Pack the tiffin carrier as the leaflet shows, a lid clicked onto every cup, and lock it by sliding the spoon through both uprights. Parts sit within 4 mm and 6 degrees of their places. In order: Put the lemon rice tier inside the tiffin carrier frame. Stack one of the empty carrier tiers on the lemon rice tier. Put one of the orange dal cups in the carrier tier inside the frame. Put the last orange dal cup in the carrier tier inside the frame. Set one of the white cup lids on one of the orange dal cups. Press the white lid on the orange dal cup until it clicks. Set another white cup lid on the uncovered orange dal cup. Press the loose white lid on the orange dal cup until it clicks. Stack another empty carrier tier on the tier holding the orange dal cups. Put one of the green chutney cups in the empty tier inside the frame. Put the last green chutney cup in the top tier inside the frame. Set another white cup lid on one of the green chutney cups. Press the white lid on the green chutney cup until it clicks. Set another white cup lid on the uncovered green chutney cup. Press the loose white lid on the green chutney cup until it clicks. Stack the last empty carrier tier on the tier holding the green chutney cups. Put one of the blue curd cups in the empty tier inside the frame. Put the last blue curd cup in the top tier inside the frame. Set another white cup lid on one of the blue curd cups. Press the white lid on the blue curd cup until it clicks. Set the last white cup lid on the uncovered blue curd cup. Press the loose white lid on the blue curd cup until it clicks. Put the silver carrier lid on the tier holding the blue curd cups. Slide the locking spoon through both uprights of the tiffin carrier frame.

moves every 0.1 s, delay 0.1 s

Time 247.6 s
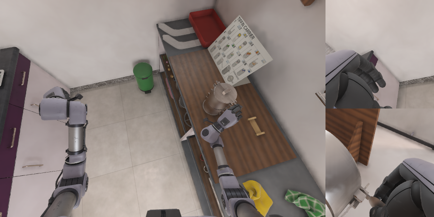C569 R604660312583507556497401516002t515534624i521553625m505550624r488543555l472540551e574652205 L382641316482597518568526431033t516477625i523429625m505430625r487429622l467428609e411645221

R500500500t500500499i500501500m500501500
Ri500501500m500501500
Rt500496500i501505500m500505500r500500501
Rt500492500i501510500m500514500r500498505l500499504
Rt500494500r500499505l501497505
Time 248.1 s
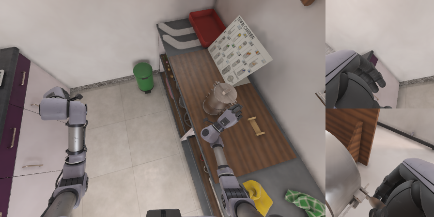C569 R604660312583507556497401516007t515532624i521556625m505553624r488543556l472540551e574652205 L382641316482597518568526431033t516477625i523429625m505430625r487429622l467428609e411645221

Rt500497501m500508501r500499505l501498506
Rt500501501r500499505l500499505
Rr500499505l500500504
Rt500502500r500499504
hold
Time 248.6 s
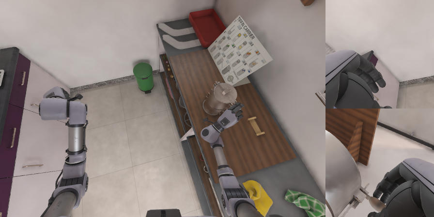C569 R604660312583507556497401516023t515527625i522565625m505565625r489541564l473538558e574652205 L382641316482597518568526431033t516477625i523429625m505430625r487429622l467428609e411645221

hold
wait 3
R495500497501500501500
R487500492
R480500487501500501500
R478499483501500501500
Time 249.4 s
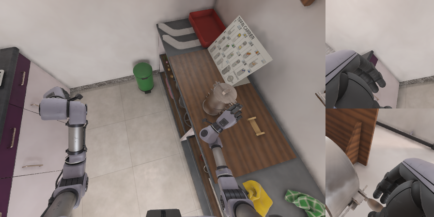C569 R601659310582507556498401515022t515528625i522565625m505565625r489540566l473538559e572653204 L382641316482597518568526431033t516477625i523429625m505430625r487429622l467428609e411645221

R476497477
R474494468501500500500
R471492461
R470491458
R473491462
